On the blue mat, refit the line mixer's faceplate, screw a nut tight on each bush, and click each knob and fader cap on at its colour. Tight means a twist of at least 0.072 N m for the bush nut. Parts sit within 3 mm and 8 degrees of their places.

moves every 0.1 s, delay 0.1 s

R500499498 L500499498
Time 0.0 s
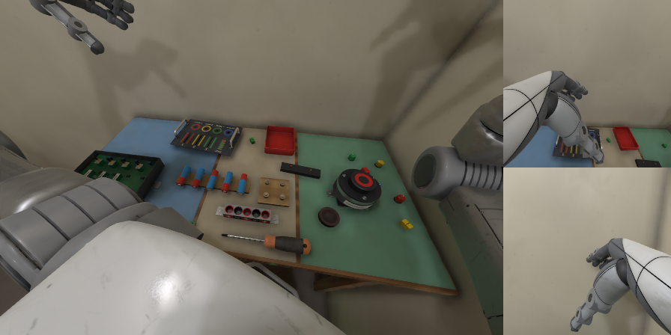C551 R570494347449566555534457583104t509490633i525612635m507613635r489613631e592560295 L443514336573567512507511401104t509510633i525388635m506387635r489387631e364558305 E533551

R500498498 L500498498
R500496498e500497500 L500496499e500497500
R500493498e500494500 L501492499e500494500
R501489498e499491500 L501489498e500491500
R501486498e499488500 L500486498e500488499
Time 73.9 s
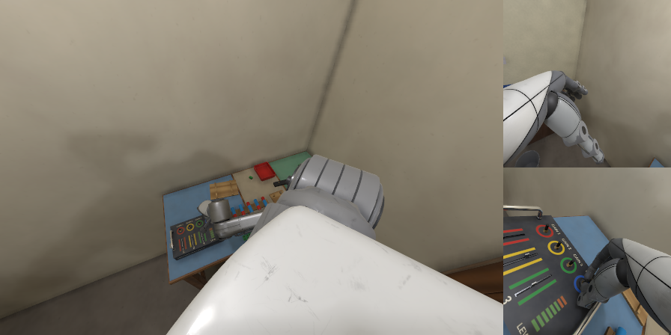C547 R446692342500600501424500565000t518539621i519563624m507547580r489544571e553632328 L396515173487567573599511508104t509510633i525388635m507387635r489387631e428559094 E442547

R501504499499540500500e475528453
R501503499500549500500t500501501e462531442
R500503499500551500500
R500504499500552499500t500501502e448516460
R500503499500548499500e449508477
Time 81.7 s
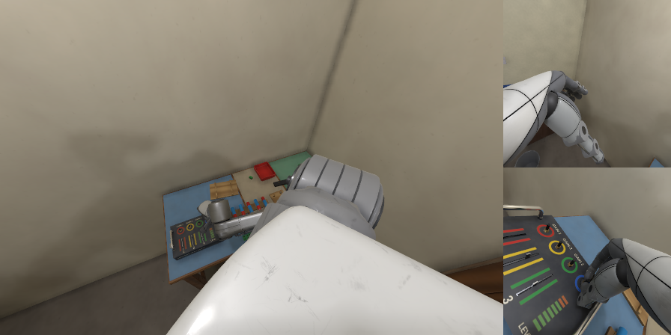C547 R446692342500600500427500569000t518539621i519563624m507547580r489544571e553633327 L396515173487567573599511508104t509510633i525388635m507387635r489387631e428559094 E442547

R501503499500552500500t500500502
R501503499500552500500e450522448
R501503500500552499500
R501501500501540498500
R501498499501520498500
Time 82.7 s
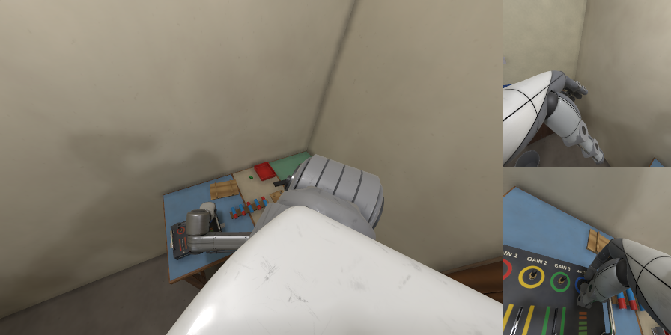C547 R447691342501600500487500599000t517538624i519563624m507547580r489544571e538644305 L396515173487567573599511508104t509510633i525388635m507387635r489387631e428558094 E443547

R500500501499448501500
R501501501499460501500e528471549
R502504500499481501500
R501505500499506501500
R501504500499531501500
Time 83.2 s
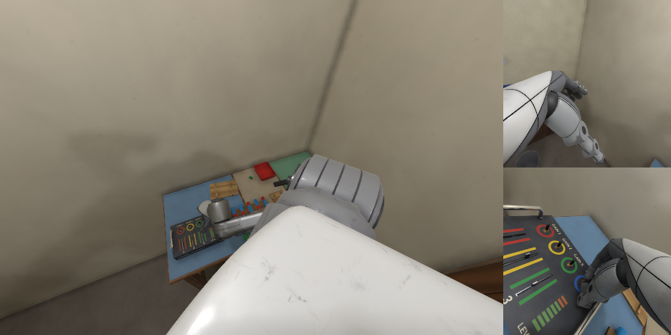C547 R446692342501600501424500565000t518539622i519563624m507547580r489544571e553632329 L396515173487567573599511508104t509510633i525388635m507387635r489387631e428559094 E442547

R501503499500546500500e469530444
R501503499500551500500
R500503500500552500500t500500502e450520450
R501503499500552499500e448512469
R501501499501540499500
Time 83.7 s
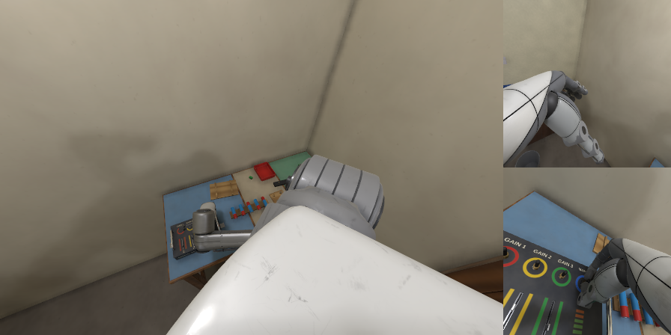C547 R446692343499600499491501600000t518539621i519563624m507547580r489544571e537645305 L396515173486567573599511508104t509510633i525388635m507387635r489387631e428559095 E442547

R501497500501520499500t500499503
R501497501500494499500
R501498502500469499500
R502498501500454500500t500500499
R503499500500450501500t500500499
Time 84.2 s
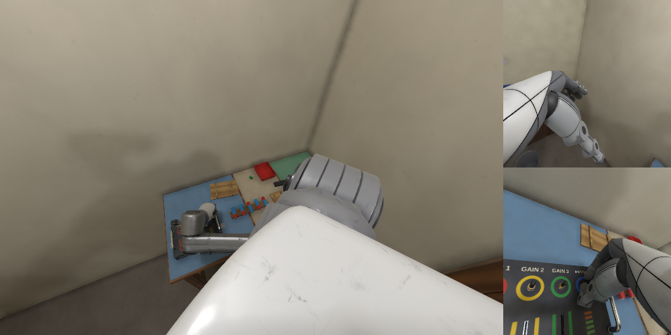C547 R447691342500600500506500600000t518539624i519563624m507547580r489544571e533645303 L396515173487567573599511508104t509510633i525388635m507387635r489387631e429558094 E443547

R502500501500449501500e546475552
R500499501499448501500
R500501500499460501500t500500499
R501504500499481501500t500501499
R501505499499506501500e498504493
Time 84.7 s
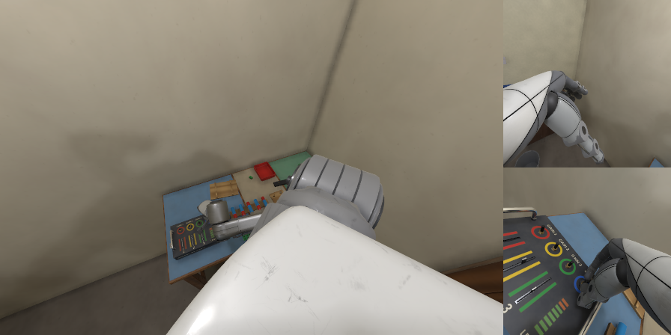C547 R446692342501600501426500568000t518538623i519563624m507547580r489544571e553632328 L396515173487567573599511508104t509510633i525388635m507387635r489387631e428559094 E442547

R501504499499531501500e483522463
R501503500500546500500e469531445
R501503500500551500500
R501503499500552499500t500500502e451522450
R501503499500552499500e446514463
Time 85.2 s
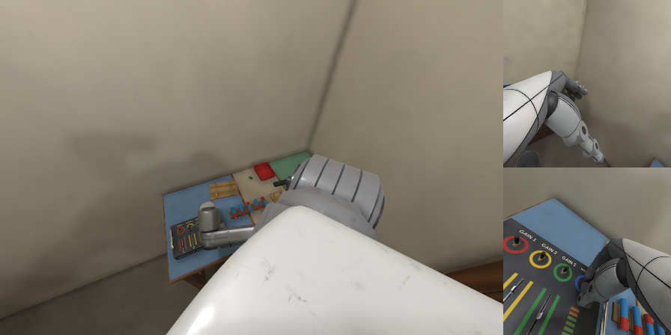C547 R446692343499600499472500596000t518539621i519563624m507547580r489544571e542642311 L396515173486567573599511508104t509510633i525388635m507387635r489387631e428559095 E442547

R500500499501540499500
R500495500501520499500
R501493500t500499502
Rt500499500
hold
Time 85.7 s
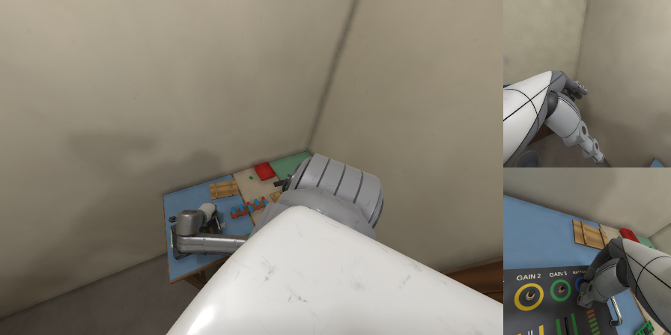C547 R447691342499600500527500596000t518539623i519563624m507547580r489544571e526646298 L396515173487567573599511508104t509510633i525388635m507387635r489387631e428558094 E443547

R501499500t500501499
hold
R500500501500488500500
R501501501500468500500e534494526
R502501502500454500500
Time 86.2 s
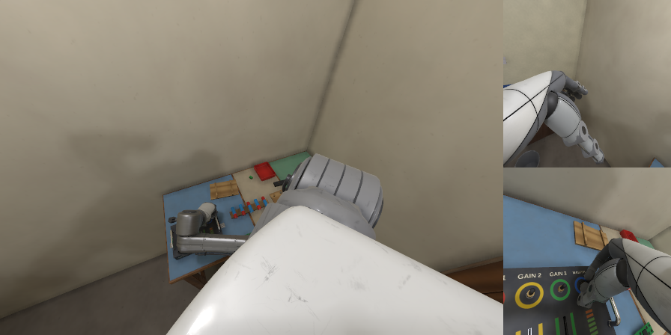C547 R446690342500600500521500598000t518539623i519563624m507547580r489544571e528646300 L396515173487567573599511508104t509510633i525388635m506387635r489387631e428559095 E442547

R503501501499450500500e551481548
R502501501499449501500
R501501501499448501500e540466558
R501502500499460501500
R502504500499481501500
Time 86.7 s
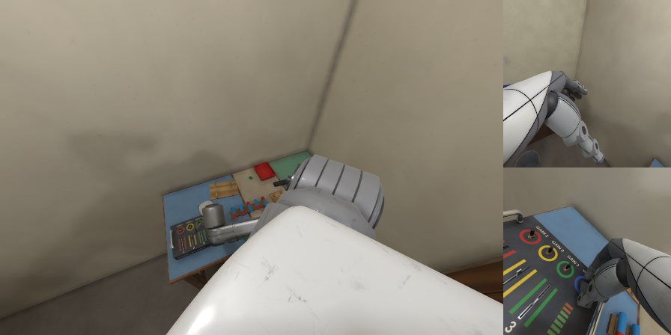C547 R446691342501600501435500576000t518539623i519563624m507547580r489544571e550635326 L396515173487567573599511508104t509510633i525388635m507387635r489387631e428559094 E442547

R502505501499506501500t500500499
R502504500499531501500e484523463
R502503500499546501500e470531447
R501503500500551500500
R501503499500552499500e450523447
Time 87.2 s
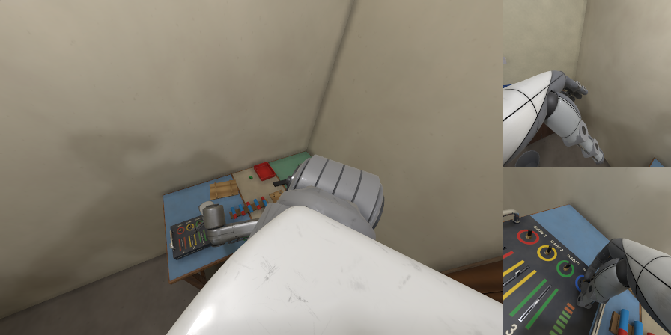C547 R446692343499600499454500589000t518539621i519563624m507547580r489544571e547639318 L396515173486567573599511508104t509510633i525388635m507387635r489387631e428559095 E442547

R501502499500552499500t500501502
R501500499501540499500
R501497499501520498500
R501497501501494499500e504499507
R501498502500469500500
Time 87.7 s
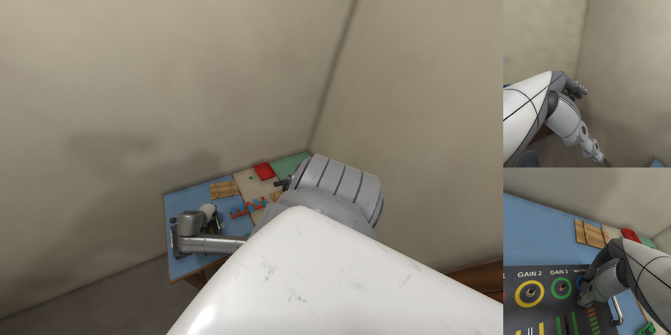C547 R447692342500600500527501596000t518540623i519562624m507547580r489544571e526646298 L396515173487567573599511508104t509510633i525388635m507387635r489387631e428559095 E442547

R503499502500454500500e548489540
R503499501500449500500
R502499500500449501500t500500499e547474554
R501499500499449501500
R501501501499460501500
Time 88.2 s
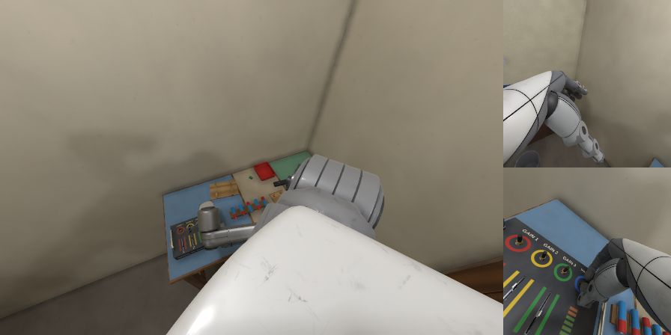C547 R446691342501600501451499587000t518539623i519562624m507547580r489544571e547639319 L396515173486567573599511508104t509510633i525388635m506387635r489387631e428559094 E442547

R501504501499480501500
R501504500499506501500
R501503499499531501500e484523462
R501503499499546501500
R500503499500551500500t500501502e458529443
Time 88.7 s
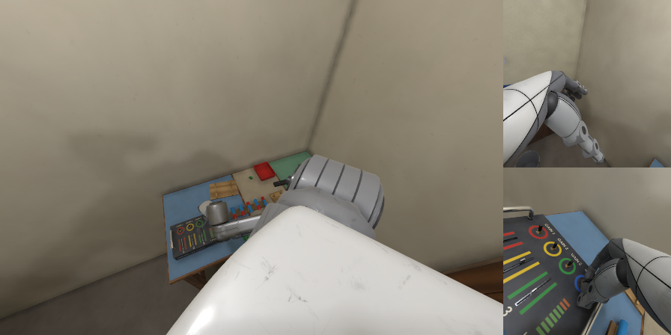C547 R446692343500600500439500579000t518538621i519562624m507547580r489544571e550636323 L396515173486567573599511508104t509510633i525388635m507387635r489387631e428559094 E442547

R501503499500552499500
R500503499500552499500e445515454
R500500499500540499500
R499495500501519499500
R501493501
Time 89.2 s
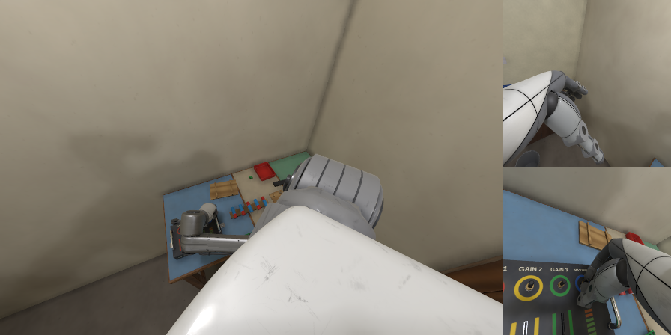C547 R447692342499600499523501597000t518539623i519562624m507547580r489544571e527646299 L396515173486567573599511508104t509510633i525388635m506387635r489387631e428559095 E442547

hold
Rt500500499
hold
hold
R500500501500479500500
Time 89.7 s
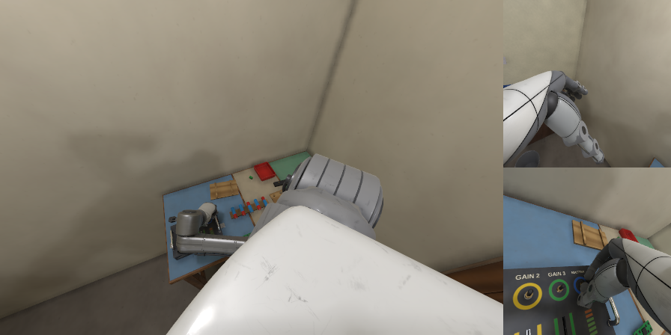C547 R447690342500600500527500596000t518539623i519562624m507547580r489544571e526646297 L396515173486567573599511508104t509510633i525388635m507387635r489387631e428559094 E442547

R500501502500458500500e545492534
R502502501500450500500
R503501501499449501500e550478551
R502501500499448501500
R500501500499452501500
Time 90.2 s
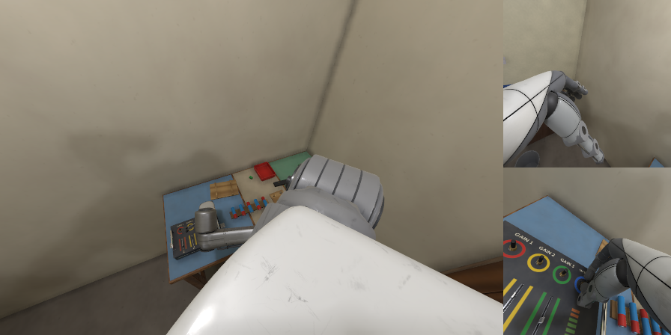C547 R446691343501600501460500592000t518539622i519562624m507547580r489544571e545640315 L396515173487567573599511508104t509510633i525388635m507387635r489387631e428559094 E442547

R500503500499470501500
R501505500499492501500
R502504500499518501500e492513479
R502503500499539501500e477527455
R501503499500548500500
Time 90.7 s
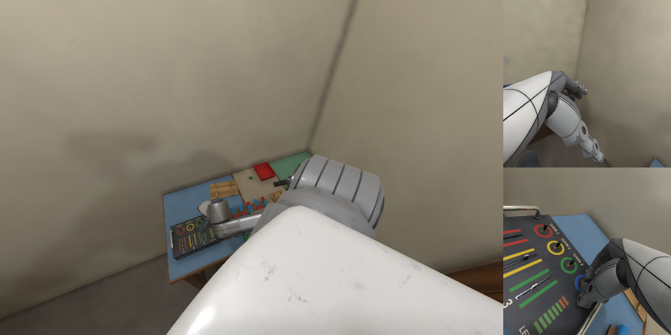C547 R446692342500600500432500573000t518539621i519562624m507547580r489544571e552634325 L396515173487567573599511508104t509510633i525388635m507387635r489387631e428559094 E442547

R500503499500550499500t500500502e455525446
R500503499500550499500e450517457
R501502499501547499500e452509474
R500498500501529499500
R500494501t500500502
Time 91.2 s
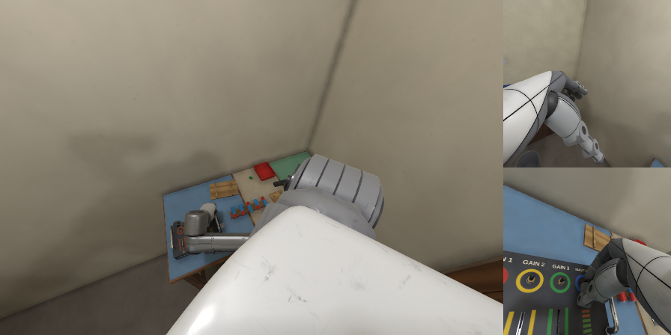C547 R447692342499600499514501599000t518539622i519562624m507547580r489544571e530645302 L396515173486567573599511508104t509510633i525388635m507387635r489387631e428559095 E442547

R501493501500502499500
Rt500500499
Rt500501499
Rt500501499
R501500500500497500500t500500499i500501500
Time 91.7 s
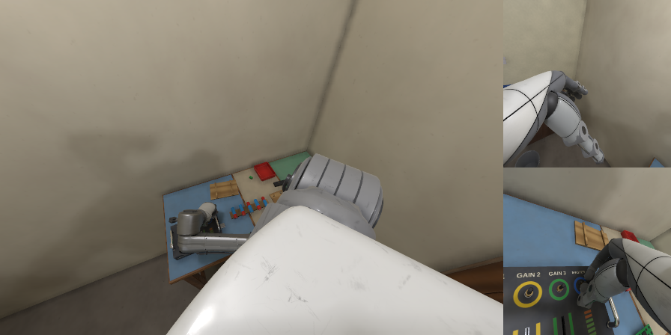C547 R447690342500600500524501597000t518538623i519563624m507547580r489544571e527646301 L396515173486567573599511508104t509510633i525388635m507387635r489387631e428559094 E442547

R501501501500479500500t500497499i500503499e523496519
R501501502500461500500i500503500
R502501502500452501500e548483544
R502501500499450501500
R502502500499450501500e541469555
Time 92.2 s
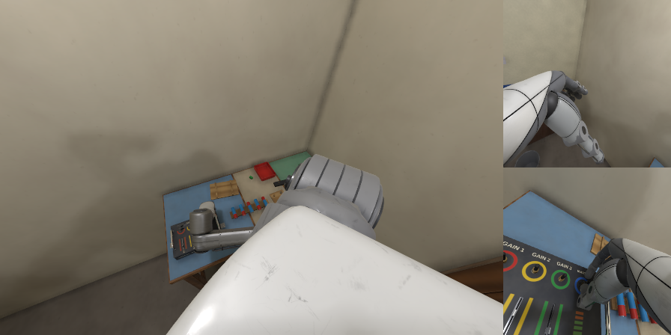C547 R446691343501600500475500597004t517536622i519565624m507547580r489544571e541642313 L396515173487567573599511508104t509510633i525388635m507387635r489387631e428559094 E442547

R501502500499454501500
R501502500499471501500
R502502500
R501501500499498501500
hold
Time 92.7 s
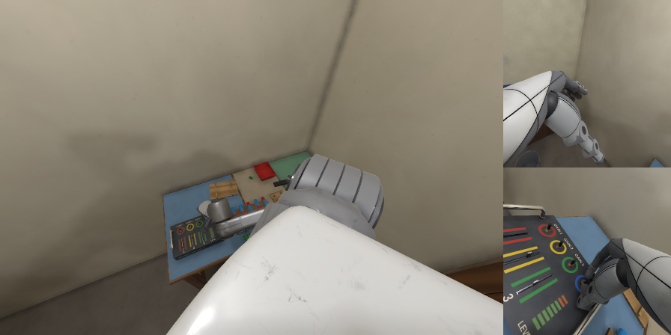C547 R446692342501600500423500564004t517536622i519566624m506547580r489544571e553630333 L396515173487567573599511508104t509510633i525388635m507387635r489387631e428559094 E442547

hold
R502500501
Rt500501500i500498500
Rt501504500i500495500
Ri500495500
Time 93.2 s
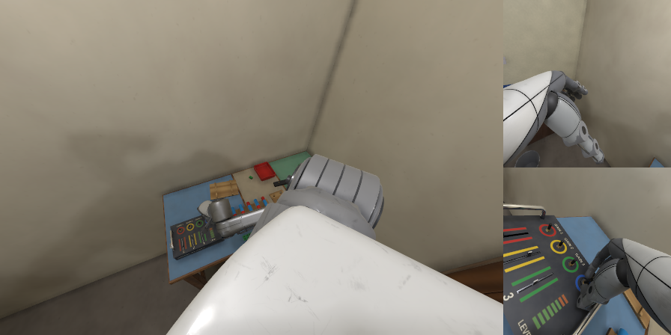C547 R446692342500600500423500563004t517536622i519565624m506547580r489544571e554630333 L396515173487567573599511508104t509510633i525388635m507387635r489387631e428559094 E442547

Rt500504500i500495500
Rt500501500i500499500
Rt501508497i502492496m500500499r500500499
Rt500505498i501495497m500500497r500500497
Rt501506498i501494497
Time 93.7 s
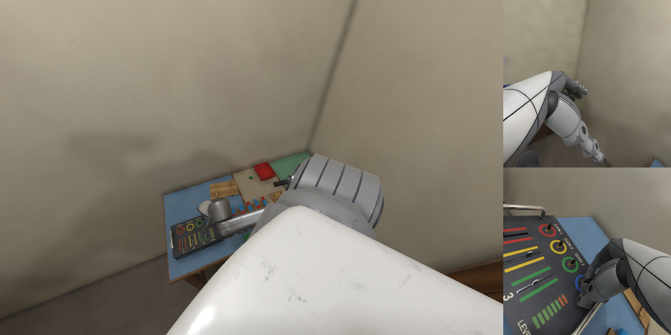C547 R446692342500600500423500563000t518538622i520561624m507547579r489544571e554630333 L396515173487567573599511508104t509510633i525388635m507387635r489387631e428559094 E442547

Rt501507498i501493497m500500497r500500497
Rt501508497i501492496
Rt501509497m500500498r500501498
Rt501509497i501491496
Rt501510496i502490495m500501498r500500499
Rt501511496i502489495r500500499
R501500500500501500500t501512495i502489494m500500498
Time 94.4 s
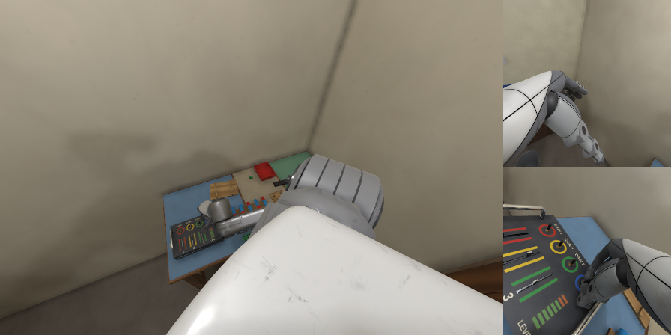C547 R446692342500600500423500563000t518538623i519561624m507547575r489545566e554630333 L396515173487567573599511508104t509510633i525388635m507387635r489387631e428559094 E442547

R501500500500507500500t501513495i502488494r500500499
R501501500500513500500t501514495i502487494r500500499
R501501500500516500500t502514494i502487493m500500499r500501498
R501501499500517500500t502515494i502486493m500501498e490512481
R501501499500517500500t502516493i503486492
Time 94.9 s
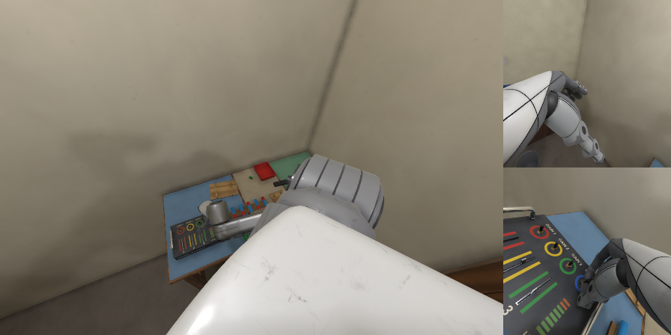C547 R446692343500600500434500575000t518538623i519561624m507547573r489545564e551634327 L396515173487567573599511508104t509510633i525388635m506387635r489387631e428559094 E442547

R501502499500517500500t502517493i503485491r500500499
R501502499500517500500t502518493i502484491
R500502499500517500500t502519492i501483490m500500499r500500499
R500502499500517500500t503519492
R500502499500517500500t503520491i499482489m500500499r500501499e483509484
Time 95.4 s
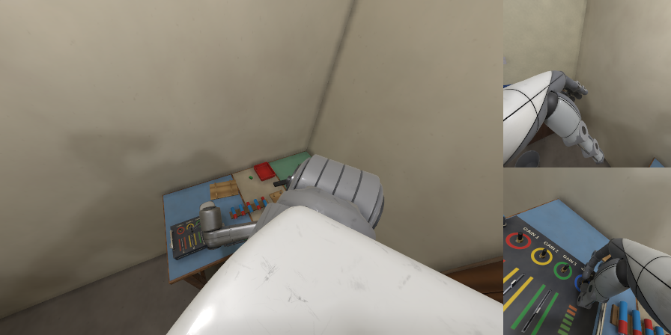C547 R447692342500600500461500592000t518538623i524561624m507548571r489545563e545640317 L396515173486567573599511508104t509510633i525388635m506387635r489387631e428559094 E442547

R500501500500518500500t503521491m500500499
R501501500500518500500t503522490i502480488m500500499
R502501500500517499500
R502501500500516499500t504523489m500500499r500500499
R501502500500511500500
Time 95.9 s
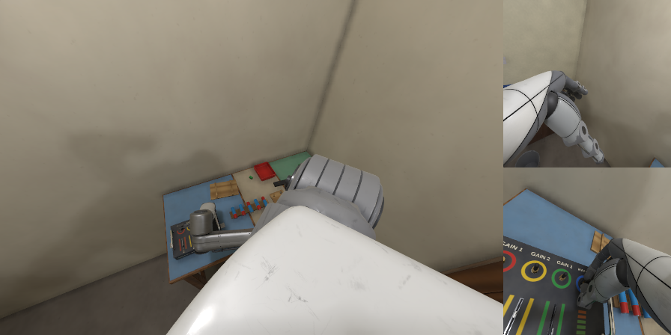C547 R447692342500600500491500600001t517537623i519561624m507548569r489546562e537644308 L396515173487567573599511508104t509510633i525388635m507387635r489387631e428559094 E442547

hold
R501502500
hold
R501501500t503518492i503484491r500500499
Rt501506498i501494498r500500499
R501499500t500499500i501500500r500500501
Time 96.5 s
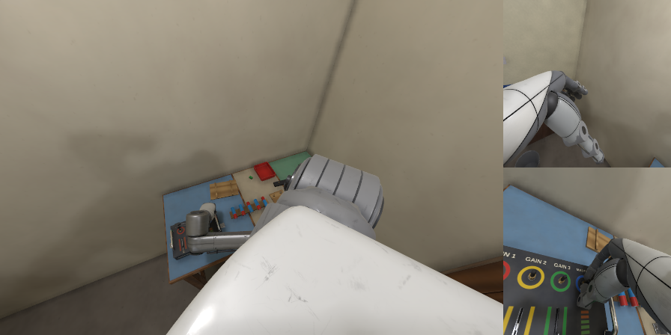C547 R447692342500600500500500600001t517537623i519561624m507548568r489546561e534644305 L396515173487567573599511508104t509510633i525388635m507387635r489387631e428559094 E442547

R501496500i500501500r500500501
R501491500t500498500i500502500
R501484500m500500501e499499504
R504477501500499500500t499496500i499505500m500499505r500498504
R519474507500495500500t499494499i499508499m500499508r500499506
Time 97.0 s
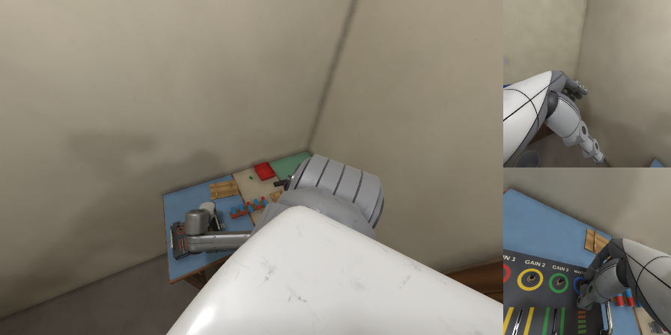C547 R447689342500600500500500600004t517536623i519563624m507548569r489546561e534644306 L396515173487567573599511508104t509510633i525388635m507387635r489387631e428559094 E442547

R536475513500490500500i499507499m500499508r500499506
R546480516500487500500m500500506r500499505e555484519
R549485517500486500500r500499504e560478520
R549492517500485500500m500500502r500499503e562472517
R549496517500485500500e564466515
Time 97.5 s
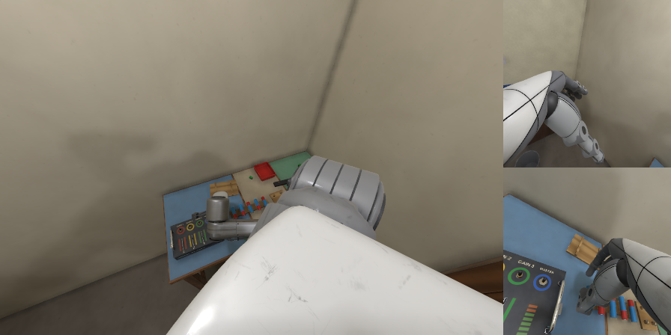C547 R465677349500600500482500598013t516530622i518571623m507547579r489544570e557638314 L396515173487567573599511508104t509510633i525388635m507387635r489387631e428559094 E442547

R550498518500485500500e564459514
R551500518500485500500e561453512
R552500518500485500500e557448510
R552500518500485501500e552444509
R551500517500485501500
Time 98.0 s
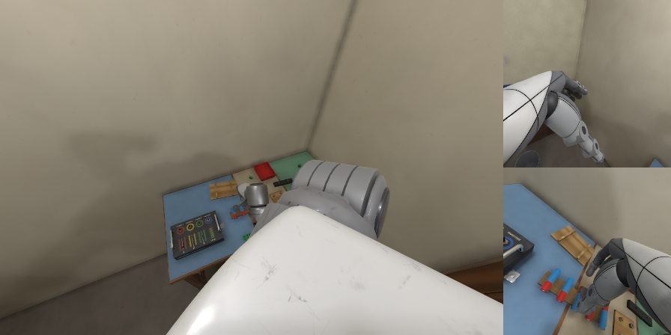C547 R491676358500600500454500589013t516530622i518571623m507547580r489543571e590614321 L396515173487567573599511508104t509510633i525388635m507387635r489387631e428559094 E442547

R550501517500485500500
R548505517500486500500
R546510517500486501500
R542518515500486501500
R538526513500487500500
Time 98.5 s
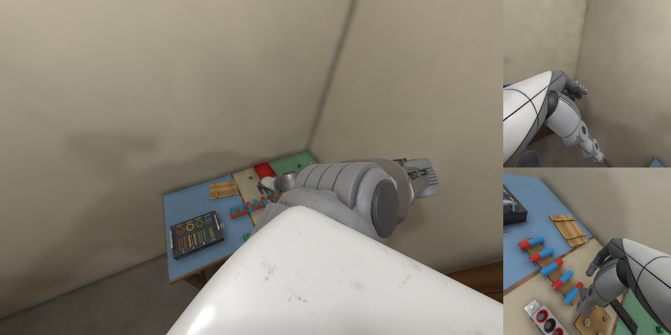C547 R518678368500600500431500573013t516530622i518571623m507547580r489543571e608587324 L396515173486567573599511508104t509510633i525388635m507387635r489387631e428559094 E442547

R533531512500488500500
R528531510500490500500
R518522506500493500500
R508511503
R503504501500499500500
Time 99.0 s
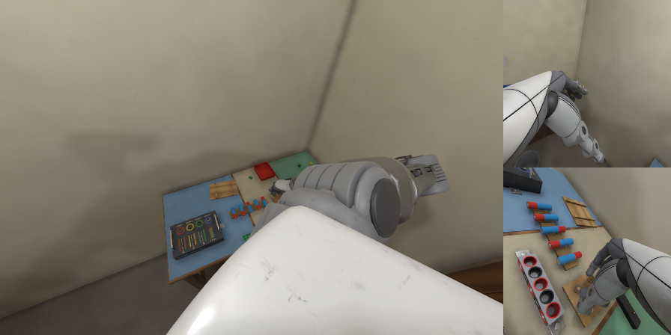C547 R534693374500600500418500557013t516530622i518571623m507547580r489543571e609585323 L396515173486567573599511508104t509510633i525388635m507387635r489387631e427559094 E442547

hold
hold
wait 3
R499499500
hold
R499500499
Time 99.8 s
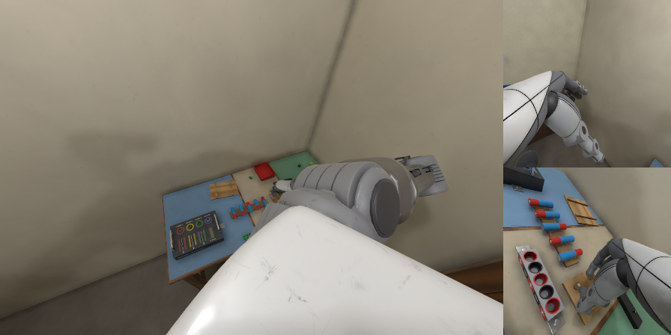C547 R535694374500600500417500556013t516530622i518571623m507547580r489543571e609586323 L396515173486567573599511508104t509510633i525388635m507387635r489387631e427559094 E442547

hold
R500500500
hold
R500503500
R500509500500501500500
R500512500500502500500
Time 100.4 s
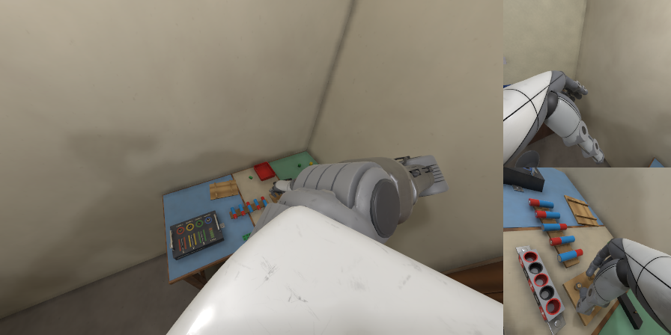C547 R534694374500600500417500556013t516530622i518571623m507547580r489543571e608586323 L396515173486567573599511508104t509510633i525388635m507387635r489387631e427559094 E442547

R500511500
R500509499
R500508500
R500506500
hold
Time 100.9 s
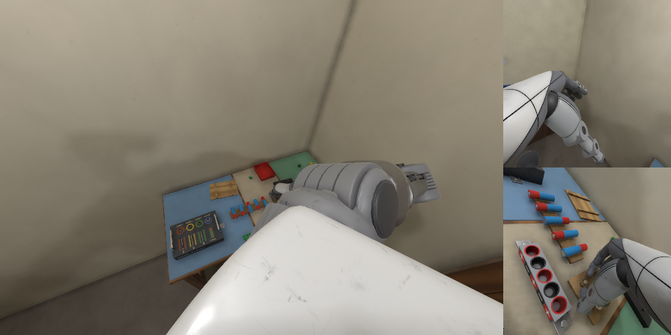C547 R534700374499600500418500558013t516530622i518571623m507547580r489543571e607592322 L396515173486567573599511508104t509510633i525388635m507387635r489387631e427559094 E442547

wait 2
Rt501503500i500497500
Rt501505500i500495500
hold
Rt501505500i501495500
Rt501504500i501495500
